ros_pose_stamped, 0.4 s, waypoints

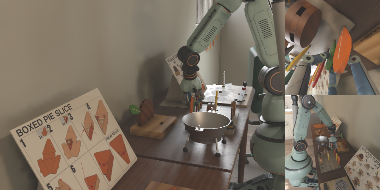R 309 0 103, 2 -37 -93, 100 3 0, 16, tips 0 -17 146, 12 7 147, -14 8 146. Base. Camera -39 1364 560, 39 -88 -28, -92 -39 -3
pose: {position: {x: 0.3086, y: -0.0005, z: 0.1032}, orientation: {x: 0.684, y: 0.705, z: -0.131, w: 0.138}}
gripper: {position: 0.0158}
thumb: {thumb_x: 0.0000, thumb_y: -0.0168, thumb_z: 0.1463}
index: {index_x: 0.0123, index_y: 0.0074, index_z: 0.1469}
middle: {middle_x: -0.0143, middle_y: 0.0083, middle_z: 0.1464}
base: {forward: 0.0000, left: 0.0000, turn_left: 0.000}

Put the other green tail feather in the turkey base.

pose: {position: {x: 0.3086, y: -0.0005, z: 0.1053}, orientation: {x: 0.683, y: 0.705, z: -0.131, w: 0.138}}
gripper: {position: 0.0039}
thumb: {thumb_x: 0.0000, thumb_y: -0.0146, thumb_z: 0.1474}
index: {index_x: 0.0047, index_y: 0.0027, index_z: 0.1469}
middle: {middle_x: -0.0083, middle_y: 0.0051, middle_z: 0.1465}
base: {forward: -0.0001, left: 0.0000, turn_left: 0.000}
